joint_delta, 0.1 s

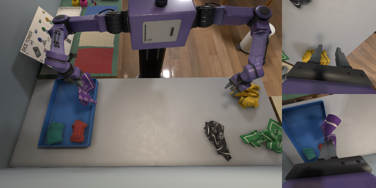R joints 118 104 78 119 -36 -132 70, 356 -460 1055, 1 7 -100, 7 100 7, 4. L joints 126 91 46 116 56 99 -72, 408 415 933, 0 0 -100, -92 -38 0, 45. Torso joints 776. Base. Camera 766 -151 1757, -42 2 -91, 8 100 -1

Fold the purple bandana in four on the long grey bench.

R509541475448468508404502
